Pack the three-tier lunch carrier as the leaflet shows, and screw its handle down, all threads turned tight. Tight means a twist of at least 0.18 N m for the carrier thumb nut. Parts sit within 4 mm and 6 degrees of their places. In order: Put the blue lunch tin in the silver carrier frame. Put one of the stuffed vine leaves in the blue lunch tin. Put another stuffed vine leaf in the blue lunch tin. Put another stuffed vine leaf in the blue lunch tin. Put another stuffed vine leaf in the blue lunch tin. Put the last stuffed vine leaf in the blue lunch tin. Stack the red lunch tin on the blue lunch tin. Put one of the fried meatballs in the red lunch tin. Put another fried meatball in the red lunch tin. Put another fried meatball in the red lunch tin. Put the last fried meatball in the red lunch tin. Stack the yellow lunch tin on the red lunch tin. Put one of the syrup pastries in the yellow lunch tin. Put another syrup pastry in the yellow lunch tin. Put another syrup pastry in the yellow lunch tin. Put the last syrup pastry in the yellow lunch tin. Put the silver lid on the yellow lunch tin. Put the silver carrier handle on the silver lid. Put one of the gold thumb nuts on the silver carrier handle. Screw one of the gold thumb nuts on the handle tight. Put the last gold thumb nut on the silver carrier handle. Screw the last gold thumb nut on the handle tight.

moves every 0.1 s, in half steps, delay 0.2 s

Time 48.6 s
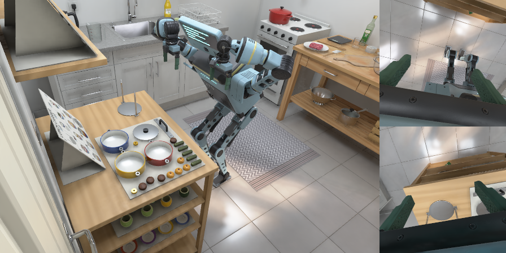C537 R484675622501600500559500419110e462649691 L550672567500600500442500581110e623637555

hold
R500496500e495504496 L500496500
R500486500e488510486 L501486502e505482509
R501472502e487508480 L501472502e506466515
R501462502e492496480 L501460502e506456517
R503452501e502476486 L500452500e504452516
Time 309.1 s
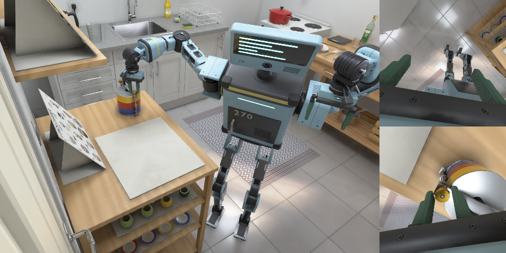C537 R434701581501600500400501510031e497639627 L626635440500600500409500542110e693595474

R500502500500392500500e497518504
R500502500499390498500
R500500500499390498500e497518504
R500500500500392500500
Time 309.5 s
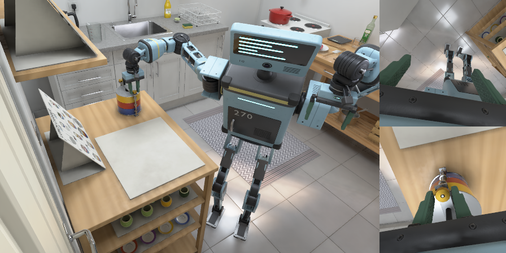C537 R434701581500600500426500433031e496644628 L626635440500600500409500542110e693595474

R500500500500392500500e499516503
R500500500500406500469
R500500500500482500500
R500500500500566500500e502492499
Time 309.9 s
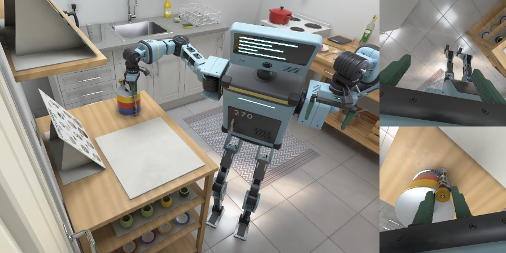C537 R434701581500600500501500400031e496647628 L626635440500600500409500542110e693595474

R500500500500604500500
R500500500500610500500e501488497
R500500500500610500500
R500498500500608500500
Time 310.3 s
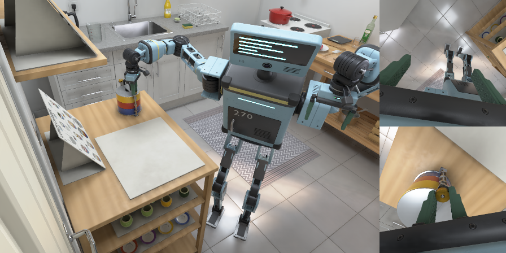C537 R434701581500600500474500403023e496646628 L626635440500600500409500542110e693595474

R500498500502608499500e501486497
R500498500502610499500
R500498500500610500500
R500498500500610500500e500484496
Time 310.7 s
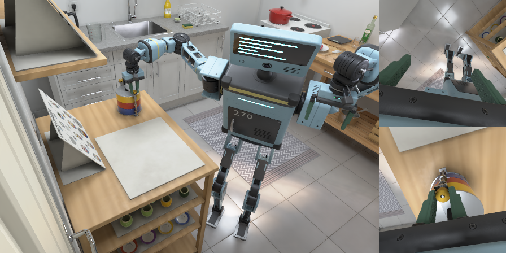C537 R434701581501600499411500454023e496643628 L626634440500600500409500542110e693595474

R500498500502610499500
R500498500502608499500
R500498500500608500500e502482495
R500498500501610502500
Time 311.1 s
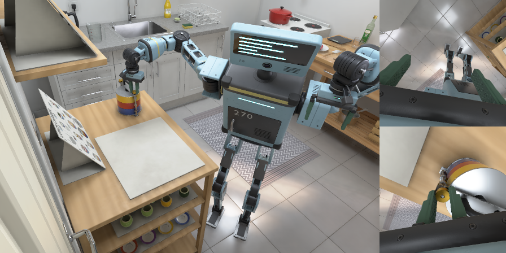C537 R434701581501600499407501536023e497638627 L626634440500600500409500542110e693595475

R500498500500610500500
R499498498500608500500e500478491
R499498498502608499500
R497496499502610499500e501476488
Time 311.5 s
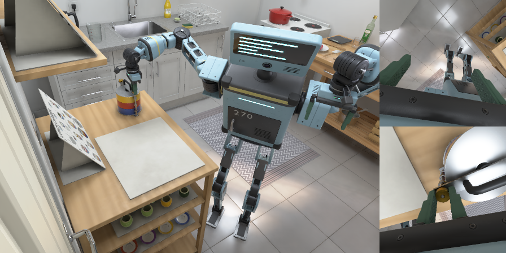C537 R434701581501600499464502593023e497633625 L626635440500600500409500542110e693595474

R498496501500610500500
R498496501501608502500
R497496499503608501500e501470484
R497496499502610499500
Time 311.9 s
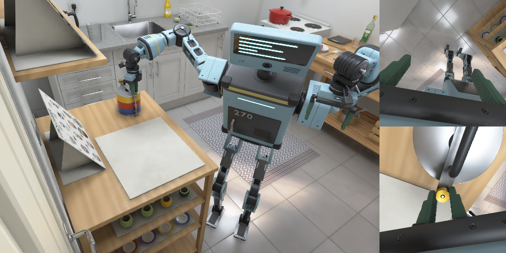C537 R434701581501600498545501589023e498628623 L626635440500600500409500542110e693595474

R497496499500610500500
R497496499501610502500e501466479
R499496498501608502500
R499496498500600500500
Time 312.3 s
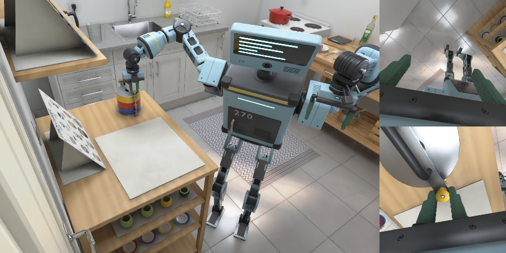C537 R434701581500600499596500527023e498621619 L626634440500600500409500542110e693595474

R499496498500562500500
R499496498500522500500
hold
hold
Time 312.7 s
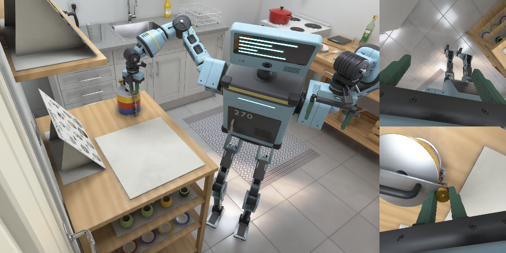C537 R434701582500600499592500460023e498615614 L626635440500600500409500542110e693595474

R499496498500452500510e502520517
R500496500500406500508
R501498502500392500500
R501500502500390500500e499536525
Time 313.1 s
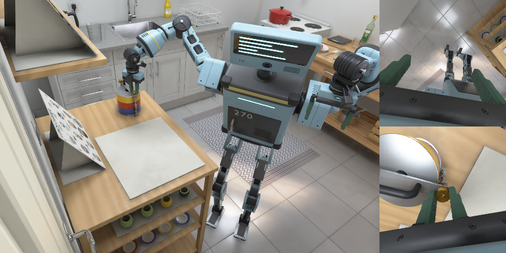C537 R434701581500600499596500471030e498616615 L626635440500600500409500542110e693595475

R500502500500390500500
R500502500500392500500e499534521
R500500500500392500500
R500500500501392502500
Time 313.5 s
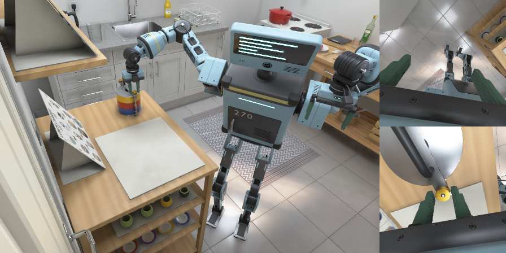C537 R434701581500600499585501552031e498623620 L626634440500600500409500542110e693595475

R500502500501392502500e498530514
R500502500500390500500
R500500500500390500500
R500500500500392500500e498528510
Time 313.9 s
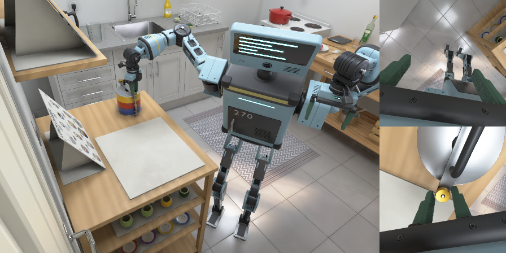C537 R434701581500600499519501598031e498630624 L626635440500600500409500542110e693595474

R500500500500392500500
R500500500500390500500
R501500502500390500500e496522506
R500500500500392500500
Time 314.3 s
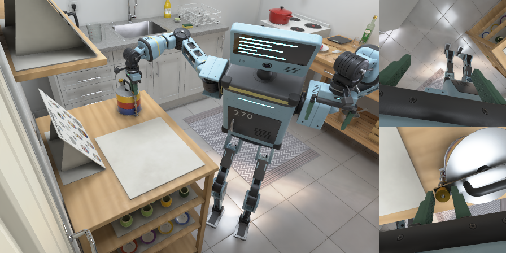C537 R434701581500600499440501580031e497636626 L626635440500600500409500542110e693595474

R500500500500392500500e496522505
R500502500500390500500
R500500500500390500500
R500500500500392500500e497518504
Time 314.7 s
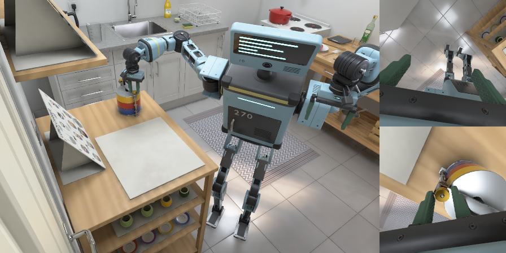C537 R434701581500600499400500509031e497640627 L626635440500600500409500542110e693595475

R500500500500392500500
R500500500500390500500e496518502
R500500500500390500500
R500500500500392500500e499516503
